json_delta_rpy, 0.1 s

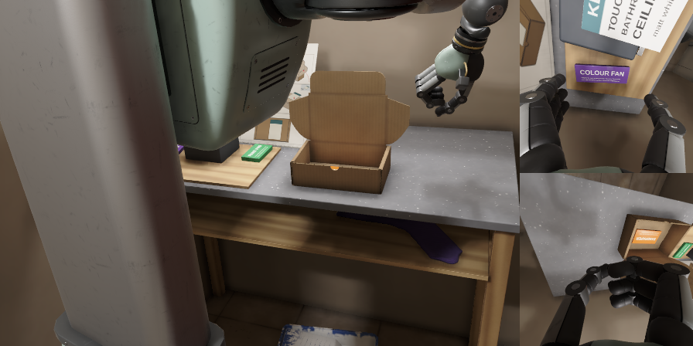R 632 -160 201, 13 31 -94, -43 87 23, 0, tips 0 -1 145, 23 11 109, 0 11 108, -23 11 108. L 528 562 120, -7 6 -100, -94 -33 4, 117, tips 0 68 145, 23 -67 147, 0 -67 147, -23 -67 147. Base. Camera -403 -446 594, 71 54 -45, 56 -82 -9

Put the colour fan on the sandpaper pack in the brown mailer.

{"left": {"position": {"x": 0.1, "y": 1.4, "z": -0.7}, "rotation": {"roll": -0.3, "pitch": 0.0, "yaw": -3.7}, "grip": 0.87, "thumb": {"thumb_x": 0.0, "thumb_y": -3.5, "thumb_z": 0.0}, "index": {"index_x": 0.0, "index_y": 3.7, "index_z": 0.1}, "middle": {"middle_x": 0.0, "middle_y": 3.7, "middle_z": 0.1}, "ring": {"ring_x": 0.0, "ring_y": 3.7, "ring_z": 0.1}}}
